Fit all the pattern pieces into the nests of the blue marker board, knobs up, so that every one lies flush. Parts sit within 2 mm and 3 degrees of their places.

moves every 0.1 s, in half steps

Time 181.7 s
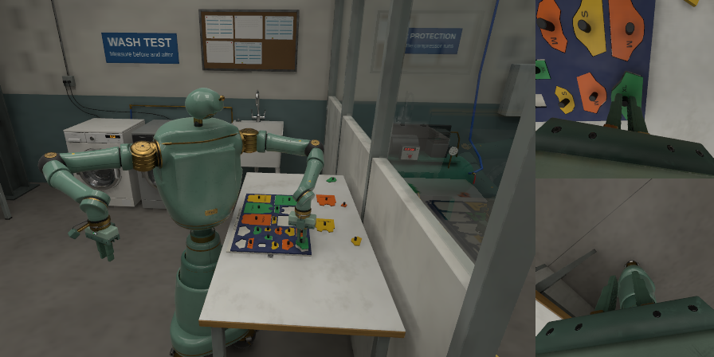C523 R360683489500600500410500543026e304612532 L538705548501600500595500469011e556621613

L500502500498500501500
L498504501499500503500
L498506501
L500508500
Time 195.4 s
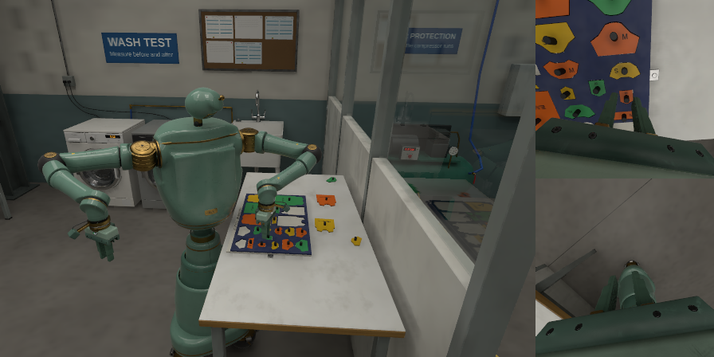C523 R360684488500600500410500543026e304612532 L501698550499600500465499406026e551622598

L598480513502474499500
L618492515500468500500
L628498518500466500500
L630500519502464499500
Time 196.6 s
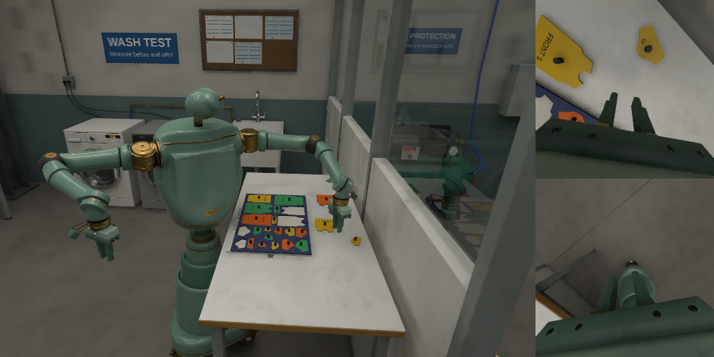C523 R360683489500600500410500543026e304612532 L578697558499600500536500407026e557619625

L616504515499468498500
L600512513501474497500
L570520506501482497500
L539524503501490497500
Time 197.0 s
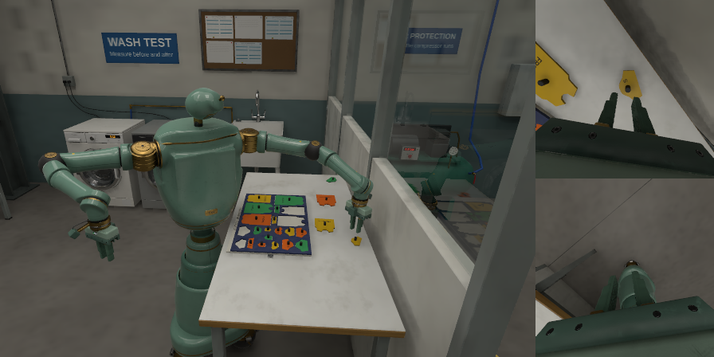C523 R360683488500600500410500543026e304612532 L600699561498600500554500416026e556623616

L515524501501496497500
L502520499499498498500
L499512498
hold
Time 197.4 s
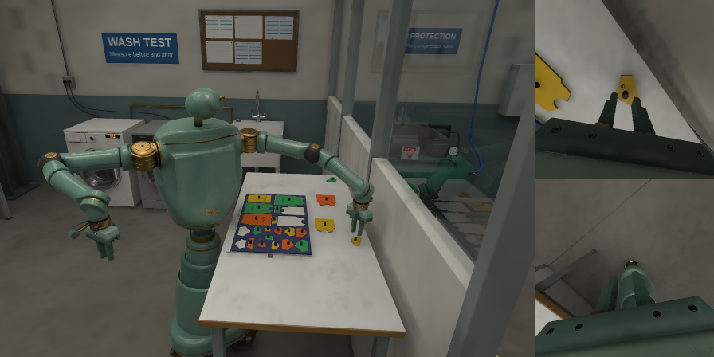C523 R360683489500600500410500543026e304612532 L601703561499600499555500417026e555626613

hold
hold
hold
L499508498
L498518494
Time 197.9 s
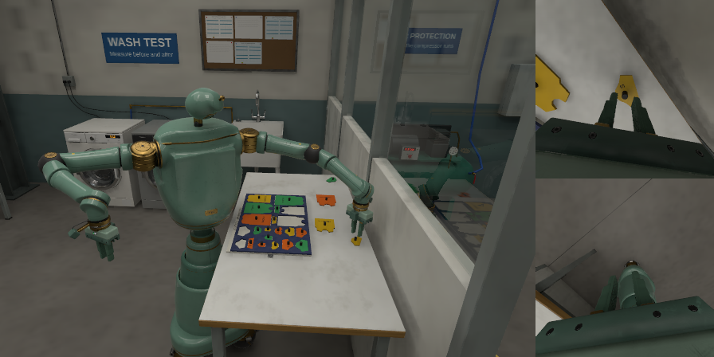C523 R360683489500600500410500543026e304612532 L601704560499600499555500417026e555626613

L498526494
L499528498
L500522500
L500514500
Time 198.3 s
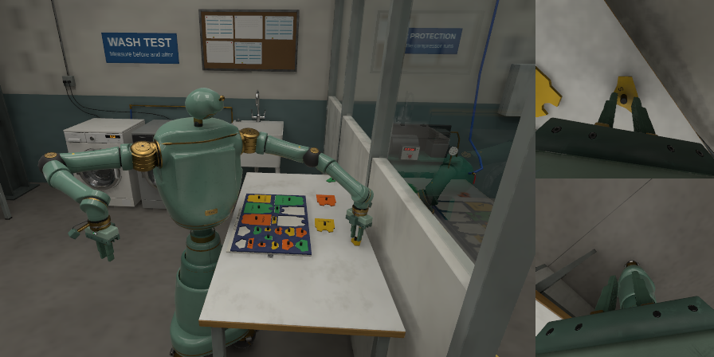C523 R360683489500600500410500543026e304612532 L601709560499600499555500417026e554630610

hold
L501502502
hold
hold
L500500500500500500474
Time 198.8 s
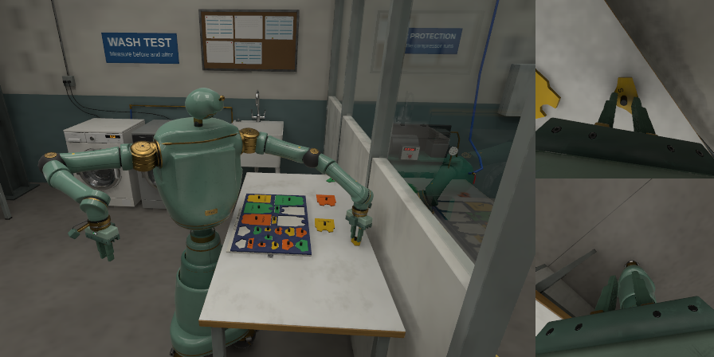C523 R360683489500600500410500543026e304612532 L601710560499600499555500417022e554630609

hold
hold
hold
L498496501
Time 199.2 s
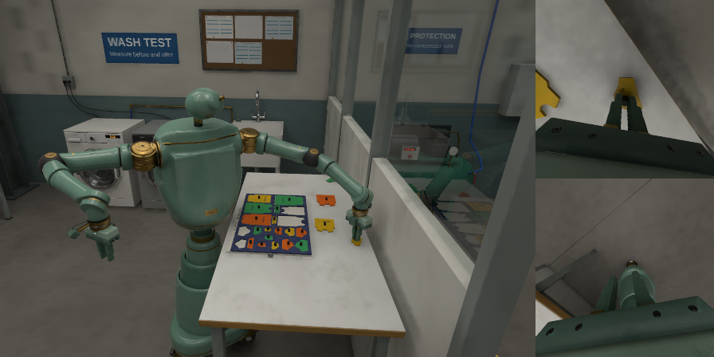C523 R360683489500600500410500543026e304612532 L601710560499600499555500417011e554630609

L498484501
L498470501
L487456500e511466524
L471448498500498500500
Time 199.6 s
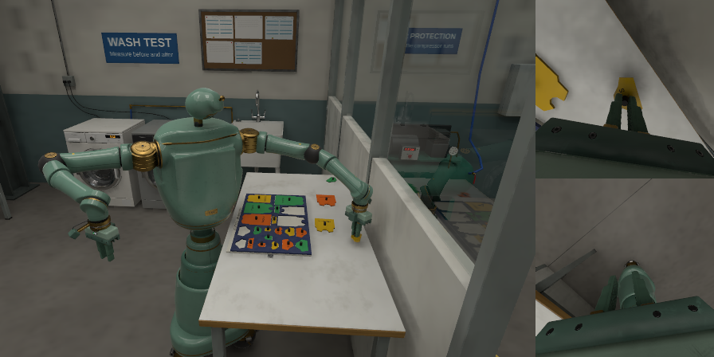C523 R360683489500600500410500543026e304612532 L599703560500600499555500417011e555626613

L443448495500494500500
L417454494500492500500
L393472492501492502500
L378488491501490502500
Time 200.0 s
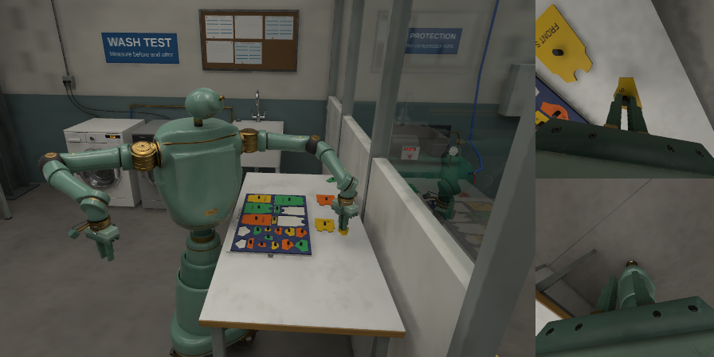C523 R360683489500600500410500543026e304612532 L581696559501600500560499420011e557619624

L371498489501488502500e500484523
L371500491499488503500
L369500490499490503500
L369500492501490502500
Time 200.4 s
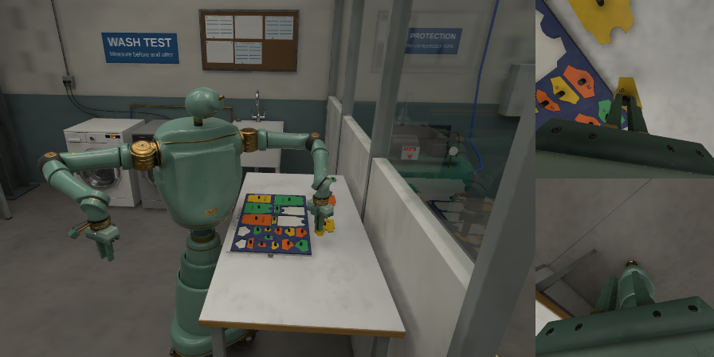C523 R360683489500600500410500543026e304612532 L557696557501600499566499425011e557617627

L371498489501488502500
L371498489501488502500e500496464
L369500492499488503500e497494450
L371500491499490503500e495492438
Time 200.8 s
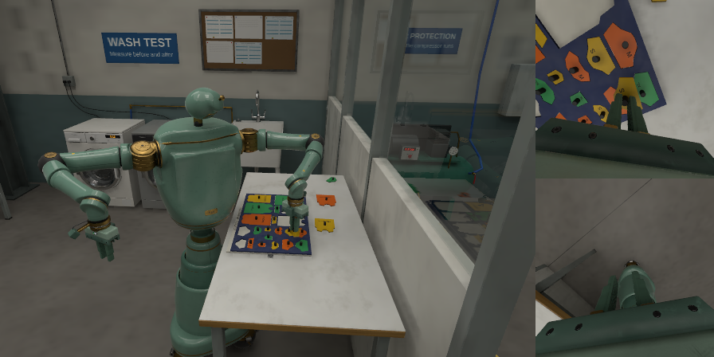C523 R360683489500600500410500543026e304612532 L527696556501600499573499431011e557616620

L371500491501490504500
L371498489501488504500
L371498491501488502500
L371500491501490502500
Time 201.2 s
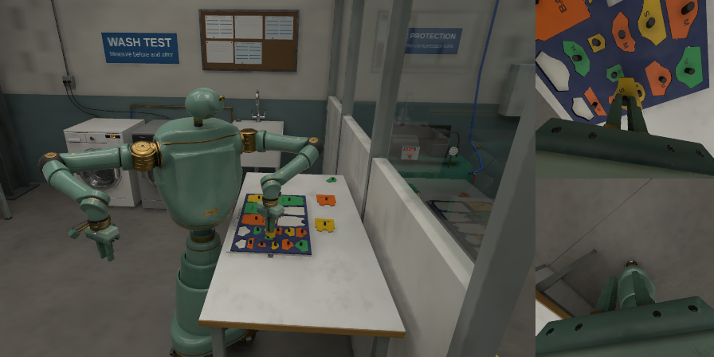C523 R360683489500600500410500543026e304612532 L500696554500600500578500438011e553615602

L369506492499492503500
L373512490499492503500
L389524493
L411534494501498502500
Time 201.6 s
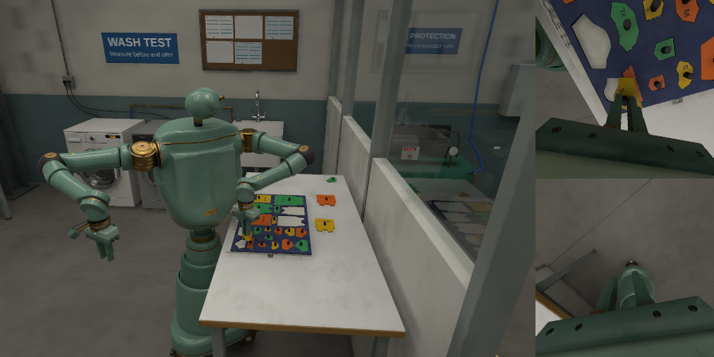C523 R360684488500600500410500543026e304612532 L476700553500600500581500441011e541618580

L446534496
L472530499
L490520502
L498512501
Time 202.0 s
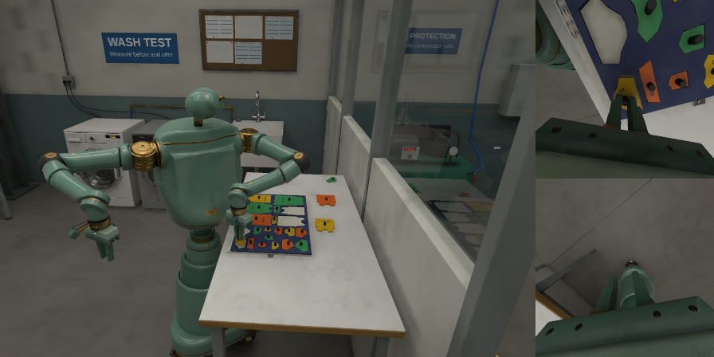C523 R360683489500600500410500543026e304612532 L471705553499600500581501441011e536623574

L500506500
L500504500
hold
hold
hold
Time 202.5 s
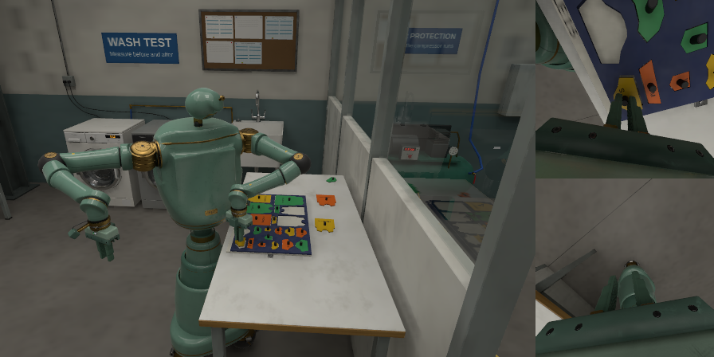C523 R360683489500600500410500543026e304612532 L471706553499600500581501441011e535624574

L503500501499500498500
L503502501
L503504501499498498500
L501506502
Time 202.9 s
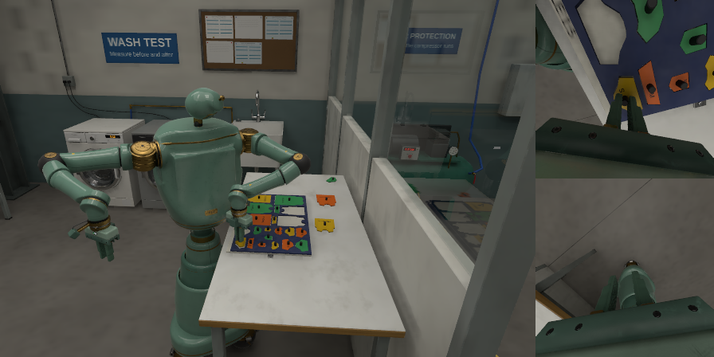C523 R360683489500600500410500543026e304612532 L471707553501600500581499442011e535624573

L501510502
L501514502
L501510502
L500504500
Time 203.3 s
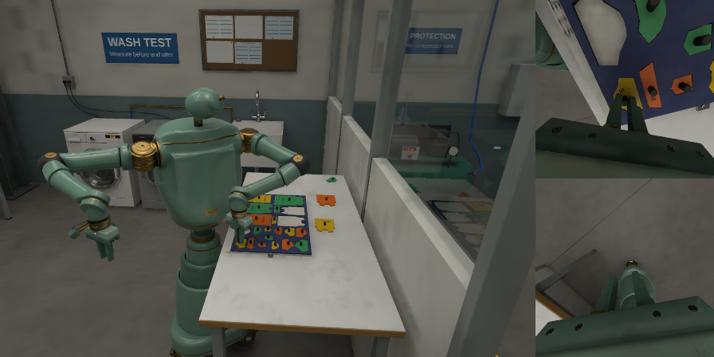C523 R360683489500600500410500543026e304612532 L471709553501600500581499442011e535626574

hold
hold
L500502500500500500515
hold
L500502500
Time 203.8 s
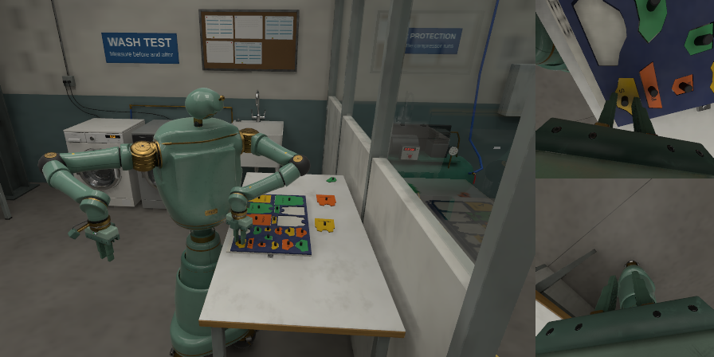C523 R360683489500600500410500543026e304612532 L471709553501600500581500442026e535626573

hold
L500494500
L500482500
L500466500
L500448500
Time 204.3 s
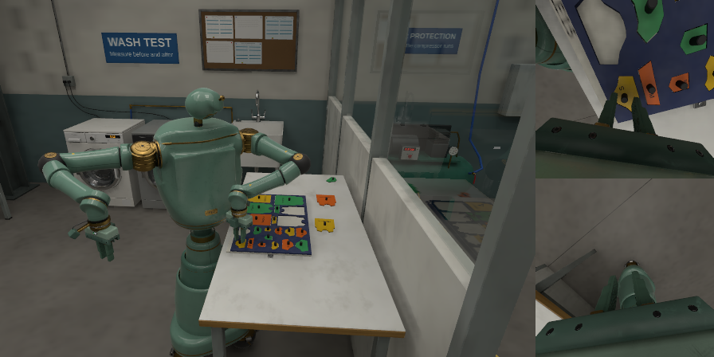C523 R360683489500600500410500543026e304612532 L471706553501600500581499442026e535623573

L500438500
L498436501
L500444500500500500500
L500458500
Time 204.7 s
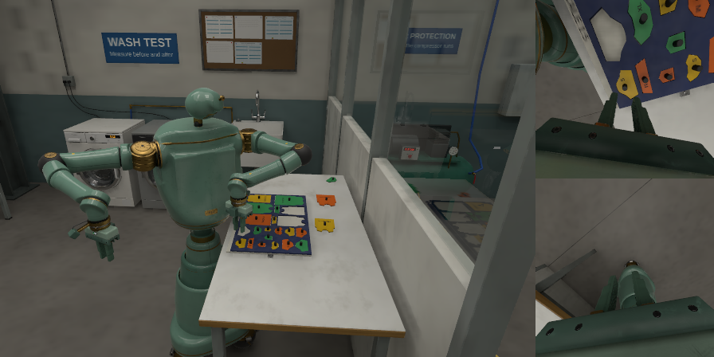C523 R360683489500600500410500543026e304612532 L471693553501600500581499442026e536613574

L501474502
hold
hold
L500500500
hold
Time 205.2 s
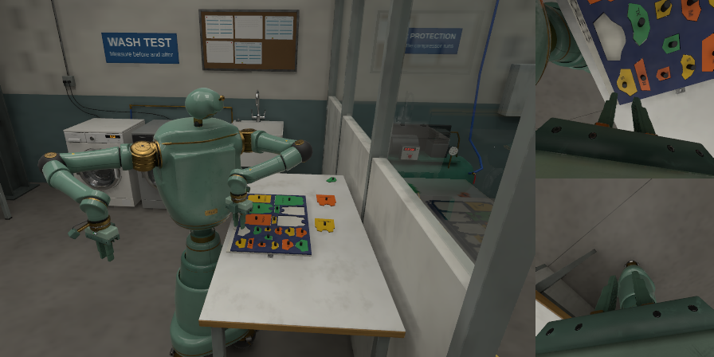C523 R360683489500600500410500543026e304612532 L471690553501600500582499442026e536610574

B498502500
B492506502
B485511505
B477517508
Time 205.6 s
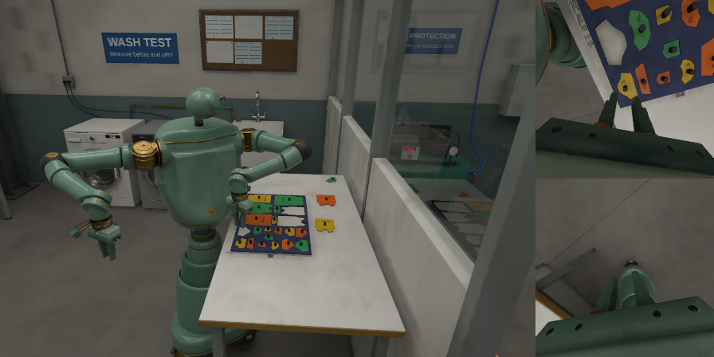C523 R361684490500600500410500543026e305612535 L472690555501600500582500442026e537610579

B469523511
B463527513
B459531515
B456533516
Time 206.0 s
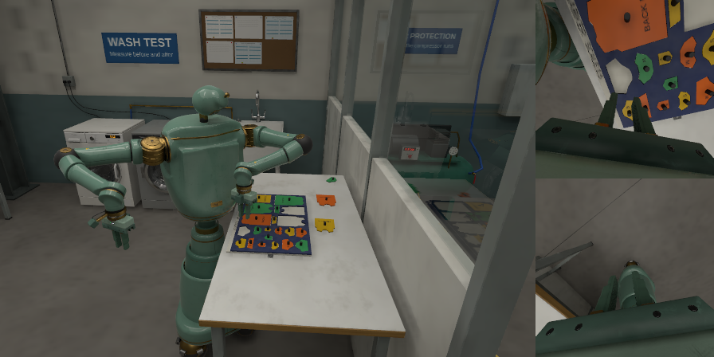C523 R368684508500600500408500539026e310612549 L476690577501600500584499446026e540610602

B455533516
B455533516
B457532515
B462528513
